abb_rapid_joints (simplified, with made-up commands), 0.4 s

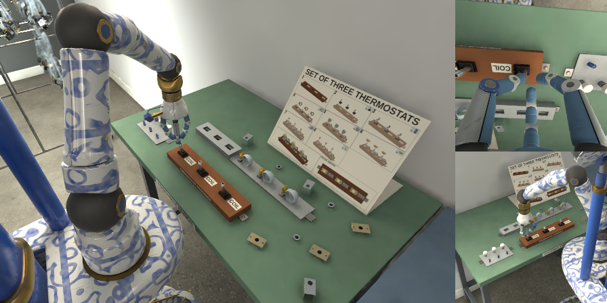R joints -61 22 -14 110 8 51 -32, 332 315 937, -3 -1 -100, 27 96 -2, 19, tips 0 -18 147, 15 9 146, -15 9 147. Torso joints 513. Base. Camera 124 -490 1559, 34 68 -65, 89 -46 -2
MoveAbsJ [-60.7,21.7,-14.5,109.9,7.8,50.8,-32.2], v10, fine, tool0;
g_MoveTo 19.5;
Set_thumb [0.0,-18.0,146.6];
Set_index [15.4,9.1,146.3];
Set_middle [-14.9,8.8,146.7];
Set_torso [512.7];
Set_base [0.0,0.0,0.0];

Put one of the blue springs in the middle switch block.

MoveAbsJ [-64.0,28.4,-8.7,100.7,5.8,51.9,-36.7], v200, fine, tool0;
g_MoveTo 20.3;
Set_thumb [0.0,-18.3,146.6];
Set_index [16.1,9.6,146.2];
Set_middle [-15.5,9.0,146.7];
Set_base [0.0,-0.1,0.0];
